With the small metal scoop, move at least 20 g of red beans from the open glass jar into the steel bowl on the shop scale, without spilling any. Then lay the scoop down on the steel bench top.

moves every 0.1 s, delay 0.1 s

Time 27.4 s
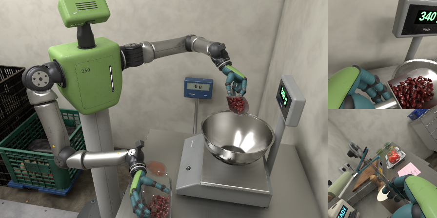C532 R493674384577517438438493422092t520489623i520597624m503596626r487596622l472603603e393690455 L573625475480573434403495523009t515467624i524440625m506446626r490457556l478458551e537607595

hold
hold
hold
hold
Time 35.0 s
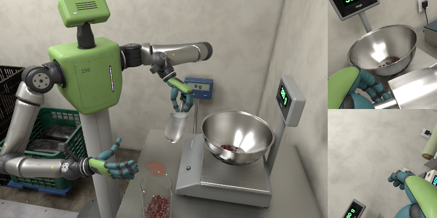C532 R470635403584465542540487409096t515470612i521624612m504624614r488625610l471621589e346678436 L516637463495594467404505529008t515467624i523441625m506446625r490457556l478458551e548604552

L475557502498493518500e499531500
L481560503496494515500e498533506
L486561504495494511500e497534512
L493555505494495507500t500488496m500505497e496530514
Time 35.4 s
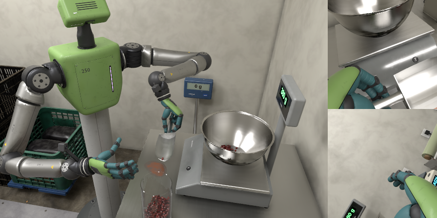C532 R470635403584465542540487409096t515470612i521624612m504624614r488625610l471621589e346678436 L505663463475589462404481520000t516461622i522444624m506449624r490457556l478458551e548617551

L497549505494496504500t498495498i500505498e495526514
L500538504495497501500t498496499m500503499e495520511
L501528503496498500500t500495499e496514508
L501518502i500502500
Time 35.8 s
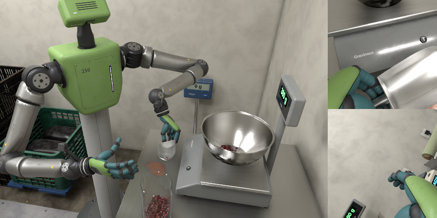C532 R470635403584465542540487409096t515470612i521624612m504624614r488625610l471621589e346678436 L504681465473585454404477516000t516458621i523447623m506451623r490457556l478458551e546629557

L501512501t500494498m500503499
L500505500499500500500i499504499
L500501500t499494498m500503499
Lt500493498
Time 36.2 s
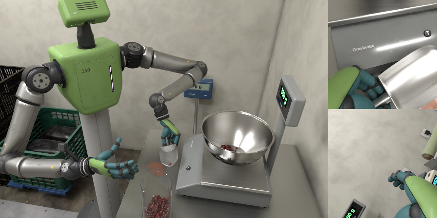C532 R470635403584465542540487409096t515470612i521624612m504624614r488625610l471621589e346678436 L504687465473583452404478516000t517458622i523446624m506452623r490457556l478458551e545631558

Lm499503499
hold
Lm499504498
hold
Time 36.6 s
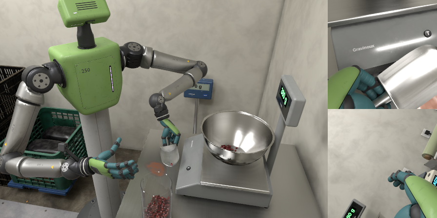C532 R470635403584465542540487409096t515470612i521624612m504624614r488625610l471621589e346678436 L504687465473583452404478516000t517458622i523446624m505453623r490457556l478458551e545631558

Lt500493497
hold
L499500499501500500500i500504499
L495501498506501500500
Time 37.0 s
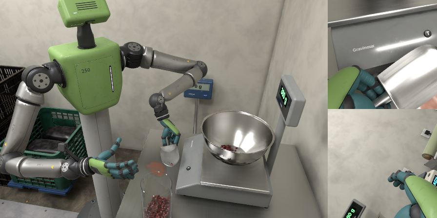C532 R470635403584465542540487409096t515470612i521624612m504624614r488625610l471621589e346678436 L504687465473583452404478516000t517458622i523446624m505453623r490457556l478458551e545631558

L492502497511503501500
L490502496514503501500
L489502496514503501500
L489502495514504501500
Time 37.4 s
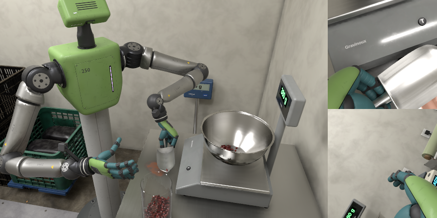C532 R471635403584465542540487409096t515470612i521624612m504624614r488625610l471621589e346678436 L500688464470590468405474515000t517458622i523446624m505453623r490457556l478458551e545631550

L491502496513503501500
L493501498510502501500
L495501499506502501500
L498500499t499492497
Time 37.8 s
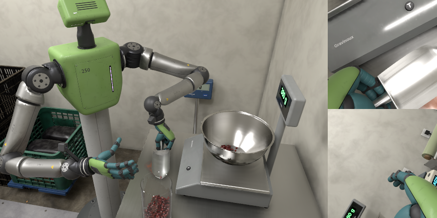C532 R470635403584465542540487409096t515470612i521624612m504624614r488625610l471621589e346678436 L497689464468593485406470514000t517458622i523446624m505453623r490457556l478458551e544631539

hold
Li499503499
L500500500
hold
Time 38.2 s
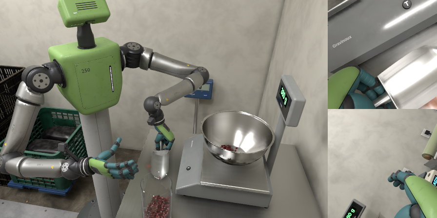C532 R470635403584465542540487409096t515470612i521624612m504624614r488625610l471621589e346678436 L496689463467593486406469514000t516458622i523446624m505453623r490457556l478458551e544631538

Lt499495498i500502499m500502499
Lt500499500i500501500m500501500
Lt500501500i500499500m500499500
L500500500t500502500i500499500m500498500
Lt500502500i500498500m500497500
Lt500503500i500497500m500497500
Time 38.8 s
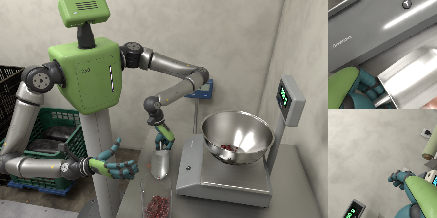C532 R470635403584465542540487409096t515470612i521624612m504624614r488625610l471621589e346678436 L496690463467593486406469514000t517459622i523445625m505452623r490457556l478458551e544631538

Lt499508501i500492500m500490501r500501502l500501501
Lt499515501i501485500m500482501r501504504l501503503
Lt499520501i501478499m500482501r500501505l500501504
Lt499516501i500477499m501483501r500501503l501501503
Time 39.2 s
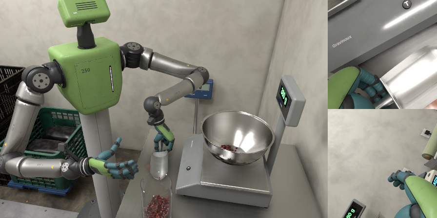C532 R470635403584465542540487409096t515470612i521624612m504624614r488625610l471621589e346678436 L496689463467593486406469514012t516467623i523438624m505443624r490458558l478459552e544631538

Lt499508501i499480500m501482502r500499505l500499504
Li499485501m502483502l501501504
Li500488501m501485502l501501504
Li501490501m501486502r500500502
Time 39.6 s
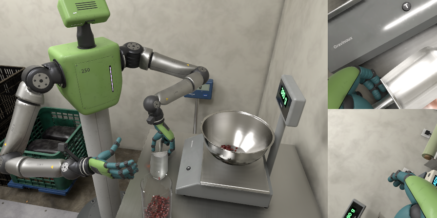C532 R470635403584465542540486409096t515470612i521624612m504624614r488625610l471621589e346678436 L496688463467593485406470515042t515482624i523422623m506429623r490459563l478460556e544631538

Li501492502
Lm501488503r500501501
L502504501i501494502m500489503r500501501
L502503501i502494501m500490503e501497501
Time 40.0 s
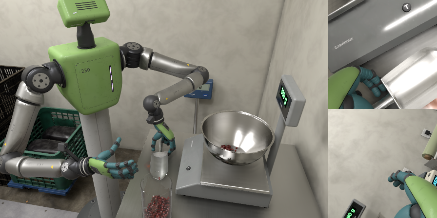C532 R470635403584465542540486409096t515470612i521624612m504624614r488625610l471621589e346678436 L496688463468594485406470515046t515482625i523420625m507423623r490459565l479461559e544631537

L503502501i502495501m500491503
L503501501i501497500
L503498501501500501500i501500500m500493503
L503492502i500505500
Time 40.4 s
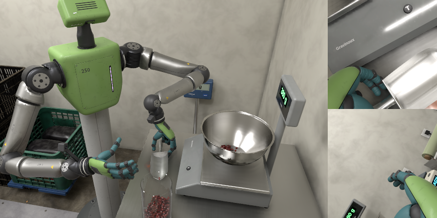C532 R470635403584465542540487409096t515470612i521624612m504624614r488625610l471621589e346678436 L497687463468594485406470515049t515482625i525416626m507420625r490460566l479461559e545629538

L504484504i499507500m499497502
L503472505m499505499
L499464506i499504499m500508498
L492460507m500507498e503479496
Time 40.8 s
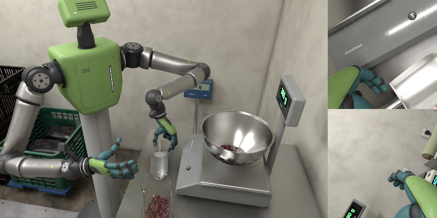C532 R470635403584465542540487409096t515470612i521624612m504624614r488625610l471621589e346678436 L498680465467593486406469514048t515482625i524422626m506416628r490460566l479461559e546626540

L486459508m500504499
L484461508
L485467507e500475487
L488475505t500501500e500472489
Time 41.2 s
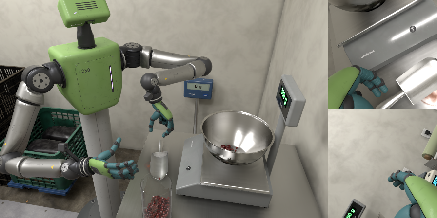C532 R470635403584465542540487409096t515470612i521624612m504624614r488625610l471621589e346678436 L493663468467593485406469514043t515482625i524424625m506423626r490460566l479461559e547617537

L492484503e499482493
L496492502
hold
hold
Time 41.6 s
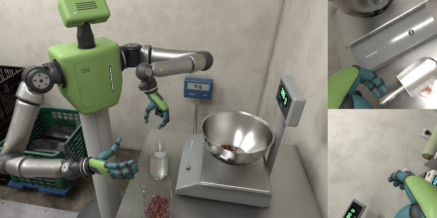C532 R470635403584465542540487409096t515470612i521624612m504624614r488625610l471621589e346678436 L489655470467593486406469514044t515483625i524424625m506423626r490460566l479461559e546609534

hold
hold
hold
hold
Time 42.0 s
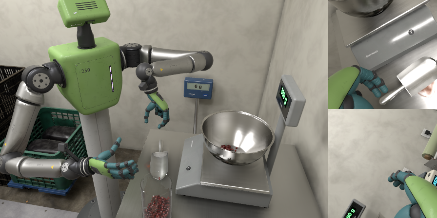C532 R470635403584465542540487409096t515470612i521624612m504624614r488625610l471621589e346678436 L489655470467593486406469514044t515483625i524424625m506423626r490460566l479461559e546609534

hold
hold
hold
hold
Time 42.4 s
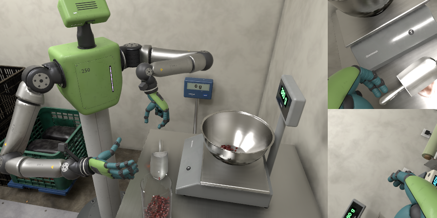C532 R470635403584465542540487409096t515470612i521624612m504624614r488625610l471621589e346678436 L489655470467593486406469514044t515483625i524424625m506423626r490460566l479461559e546609534

done
